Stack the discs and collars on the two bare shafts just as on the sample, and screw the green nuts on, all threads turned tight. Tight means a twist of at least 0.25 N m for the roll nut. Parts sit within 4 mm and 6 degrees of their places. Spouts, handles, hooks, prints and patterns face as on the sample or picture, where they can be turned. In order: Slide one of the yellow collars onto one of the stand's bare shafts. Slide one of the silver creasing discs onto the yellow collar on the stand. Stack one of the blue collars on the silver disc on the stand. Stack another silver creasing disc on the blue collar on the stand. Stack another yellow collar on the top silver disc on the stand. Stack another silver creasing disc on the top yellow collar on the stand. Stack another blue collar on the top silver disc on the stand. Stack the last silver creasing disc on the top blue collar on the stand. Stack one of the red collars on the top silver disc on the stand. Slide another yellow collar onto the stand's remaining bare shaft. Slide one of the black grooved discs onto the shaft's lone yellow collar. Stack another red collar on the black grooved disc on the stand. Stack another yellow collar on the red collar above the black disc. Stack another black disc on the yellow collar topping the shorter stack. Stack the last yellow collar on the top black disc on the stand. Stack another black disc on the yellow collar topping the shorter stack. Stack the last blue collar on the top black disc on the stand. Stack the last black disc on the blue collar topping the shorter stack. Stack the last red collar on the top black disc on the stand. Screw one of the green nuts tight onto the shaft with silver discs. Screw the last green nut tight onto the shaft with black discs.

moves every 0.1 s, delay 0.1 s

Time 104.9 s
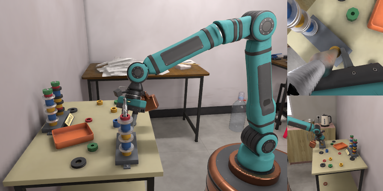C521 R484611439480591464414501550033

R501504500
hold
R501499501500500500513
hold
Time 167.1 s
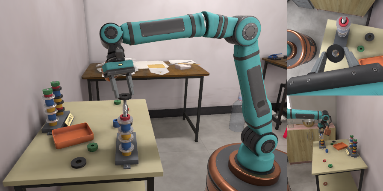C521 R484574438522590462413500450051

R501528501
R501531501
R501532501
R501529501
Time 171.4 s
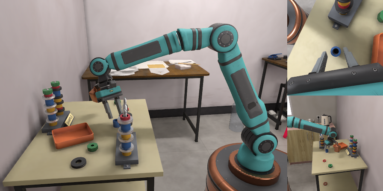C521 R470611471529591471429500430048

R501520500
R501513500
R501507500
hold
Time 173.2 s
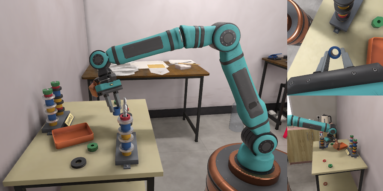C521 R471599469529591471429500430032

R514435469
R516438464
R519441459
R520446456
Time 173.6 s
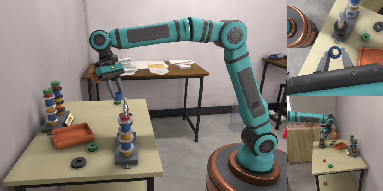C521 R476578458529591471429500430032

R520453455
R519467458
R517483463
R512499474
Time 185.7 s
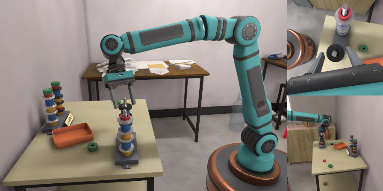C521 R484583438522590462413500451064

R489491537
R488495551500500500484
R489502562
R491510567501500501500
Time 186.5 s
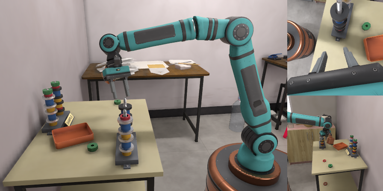C521 R478586469521590462413499451048

R500530565
R500531564502500501500
R501532562
R501532559
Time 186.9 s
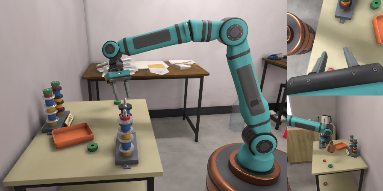C521 R477596491521590462413500451048

R502529552
R501524544
R501518534
R501512524
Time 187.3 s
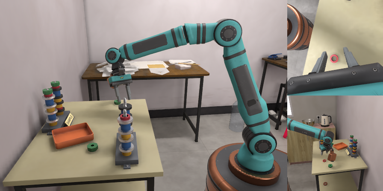C521 R478606509520591463413500451048

R501507514
R501503506
hold
R501499500
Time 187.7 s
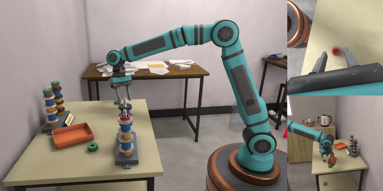C521 R478610515520591463413500451048

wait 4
R501499498
hold
hold
hold
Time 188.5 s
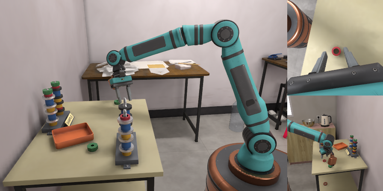C521 R478610515520591464413500451048

R500498499
hold
hold
R501508499
R501518499
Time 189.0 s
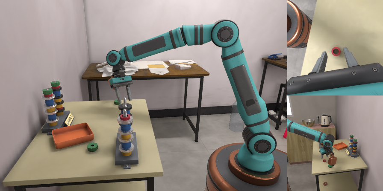C521 R477610515520591464413500451048

R501525499
R501525500
R501519500
R501513500
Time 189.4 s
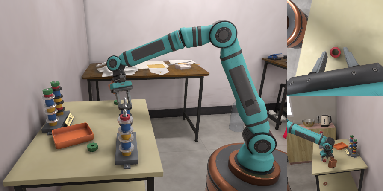C521 R477617515521591463413500451048

R501508499
R501504499
hold
hold
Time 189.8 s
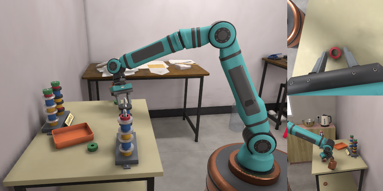C521 R478621515521591463413500451048

R500499500501500500475
hold
hold
hold
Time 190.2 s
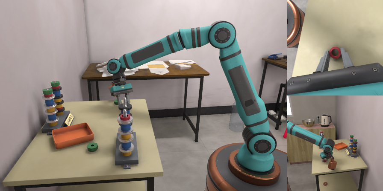C521 R477621515521591464413500451033

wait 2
R501489497
R502480494
R503468483
R504461471
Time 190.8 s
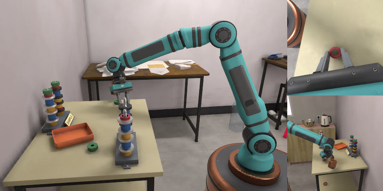C521 R477617514520591464413500451033

R505457459
R505456452
R505457448499500500500
R506457447
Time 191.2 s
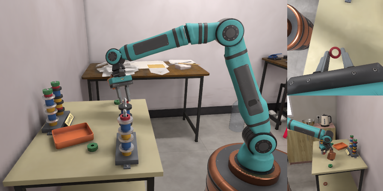C521 R479604501520591465413500451033

R506458447
R506458447
R506459446
R505459446
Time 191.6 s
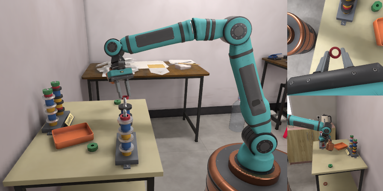C521 R480591484520591464413500451033

R505460445
R506460445
R506462444
R506463444
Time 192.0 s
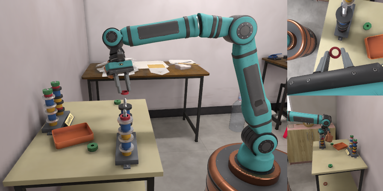C521 R482578466520591464413500451033

R506467444
R506472446
R505483451
R505493459
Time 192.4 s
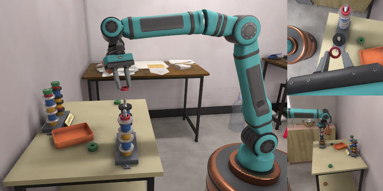C521 R483568448520591464413500451033

R503503472
R503508484
R502508494
hold
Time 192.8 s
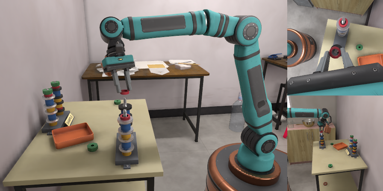C521 R484569438521591464413500451033

hold
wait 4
R501499502
hold
hold
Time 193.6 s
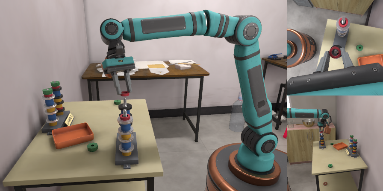C521 R484570438521591464413500451033

hold
hold
R500505501
R500512501
R500518501
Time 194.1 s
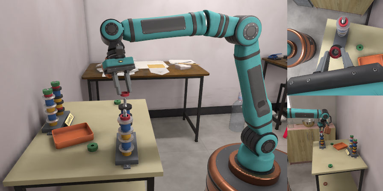C521 R484571438521591464413500451033

R501520501
R501519501
R501517501
R501512500
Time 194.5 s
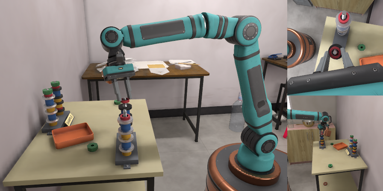C521 R484577438521591464413500451033

R501508500
hold
R501501501500500500513
hold
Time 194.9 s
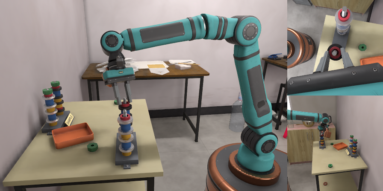C521 R484580438521591464413500451033

hold
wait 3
R496493507
R490489513500499501500
R479488517502496502500
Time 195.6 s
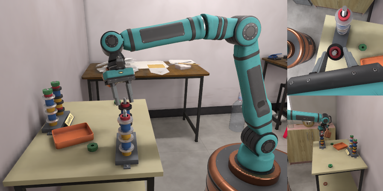C521 R484580439521591464413500451046

R471492516505492503507
R465503506507487505500
R465513496509484506500
R468522485509482507500
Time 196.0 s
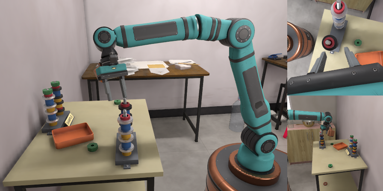C521 R475578444520593469417500444053

R471526480509481508500
R474528477508481509500
R476530476508481509500
R477531476508481510500
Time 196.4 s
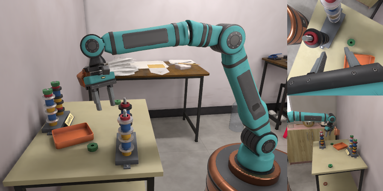C521 R465586438518597483431500428053

R478532476507481510500
R480532478506482510500
R482531481505483510500
R486529485504485509500
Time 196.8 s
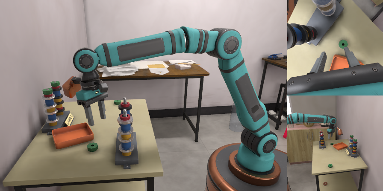C521 R457597430510599494448500415053

R490526488503487508500
R494522493502492506500
R497517496501495503500
R499510498
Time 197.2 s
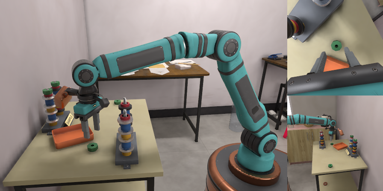C521 R453606425501600499461500408053

hold
hold
R501499501
hold
hold
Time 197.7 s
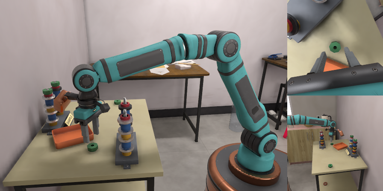C521 R452609425500600500463500407053

R501508501
R501518501
R501526501
R501526501
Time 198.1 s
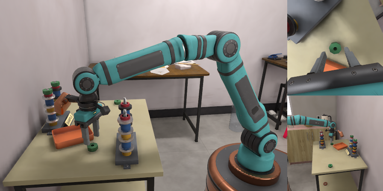C521 R452613425500600500463500407053

R501520501
R501514501
R501508501
R501504501
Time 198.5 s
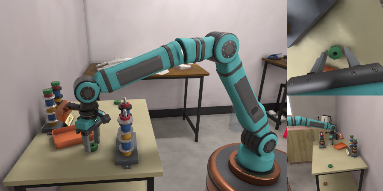C521 R452620425500600500463500407053

hold
hold
R500499500500500501475
hold
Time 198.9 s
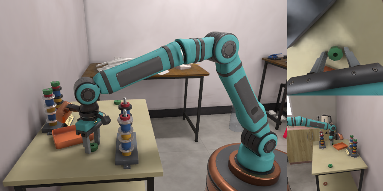C521 R452621425500600500463500407052

hold
hold
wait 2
R502490501500499500500
R503481501500497500500
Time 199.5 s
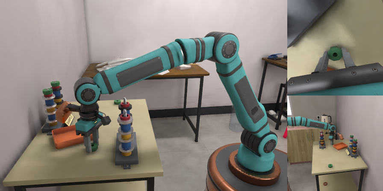C521 R452621425500600500463500407038

R505473500500491500500
R507470499500485500500
R508470498500480500500
R509470497500478500500
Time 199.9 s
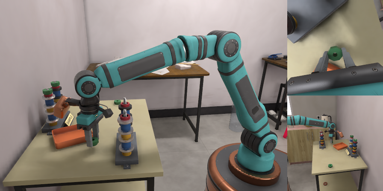C521 R454614424500600500474500404038

R510470497500477500500
R511470497500476500500
R511470497500476500500
R511470497500476500500
